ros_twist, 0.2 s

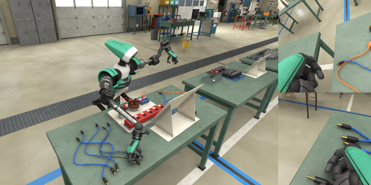R 637 -657 10, 49 -18 -85, -36 -93 -2, 11, tips 17 28 106, 18 65 108, 7 43 74, -10 40 66, -21 39 60. L 466 330 324, -1 -1 -100, -99 -14 1, 16, tips 18 -25 106, 17 -68 108, 6 -44 74, -10 -40 66, -21 -39 60. Base. Camera 979 -1319 917, -41 77 -48, 87 49 4

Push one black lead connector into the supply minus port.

right_twist: {linear: {x: 0.010, y: -0.002, z: -0.019}, angular: {x: 0.00, y: 0.00, z: 0.00}}
right_gripper: {position: 0.011}
right_thumb: {thumb_x: 0.000, thumb_y: 0.000, thumb_z: 0.000}
right_index: {index_x: 0.000, index_y: 0.000, index_z: 0.000}
right_middle: {middle_x: 0.000, middle_y: 0.000, middle_z: 0.000}
right_ring: {ring_x: 0.000, ring_y: 0.000, ring_z: 0.000}
right_little: {little_x: 0.000, little_y: 0.000, little_z: 0.000}
left_twist: {linear: {x: 0.000, y: 0.000, z: 0.000}, angular: {x: 0.00, y: 0.00, z: 0.00}}
left_gripper: {position: 0.016}
left_thumb: {thumb_x: 0.000, thumb_y: 0.000, thumb_z: 0.000}
left_index: {index_x: 0.000, index_y: 0.000, index_z: 0.000}
left_middle: {middle_x: 0.000, middle_y: 0.000, middle_z: 0.000}
left_ring: {ring_x: 0.000, ring_y: 0.000, ring_z: 0.000}
left_little: {little_x: 0.000, little_y: 0.000, little_z: 0.000}
cmd_vel: {linear: {x: 0.000, y: 0.000}, angular: {z: 0.00}}
